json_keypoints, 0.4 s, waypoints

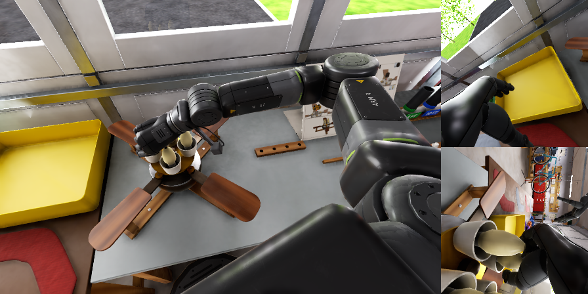R 451 -19 215, 67 23 -71, -33 94 0, 26, tips 15 19 124, 15 75 125, 6 44 73, -10 41 64, -22 40 56. L 446 352 325, 0 0 -100, -100 0 0, 96, tips 15 12 123, 21 -106 124, 4 -106 125, -13 -107 122, -28 -104 102. Base. Head -28 52. Camera 60 -34 643, 54 -29 -79, -47 -88 0
{"right": {"points": [371.3, -46.1, 300.6, 458.9, -40.4, 215.5, 443.8, 3.2, 215.4], "thumb": [14.8, 18.5, 124.3], "index": [15.1, 75.3, 125.4], "middle": [6.3, 43.9, 72.8], "ring": [-10.0, 40.7, 63.9], "little": [-21.8, 39.7, 56.4]}, "left": {"points": [446.7, 351.9, 444.7, 388.4, 351.6, 324.8, 504.4, 351.6, 324.6], "thumb": [15.0, 12.0, 123.1], "index": [21.1, -105.7, 124.2], "middle": [4.0, -106.2, 125.3], "ring": [-12.5, -106.9, 121.5], "little": [-28.1, -104.4, 102.2]}, "base": [0.0, 0.0, 0.000], "head": [-0.488, 0.909]}

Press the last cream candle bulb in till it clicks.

{"right": {"points": [384.8, -43.5, 333.2, 455.9, -43.3, 233.8, 440.7, 0.4, 233.8], "thumb": [14.9, 18.4, 124.4], "index": [15.1, 75.2, 125.4], "middle": [6.3, 43.5, 74.3], "ring": [-10.0, 39.9, 66.0], "little": [-21.8, 39.7, 58.4]}, "base": [-0.1, -0.1, 0.000], "head": [-0.486, 0.907]}
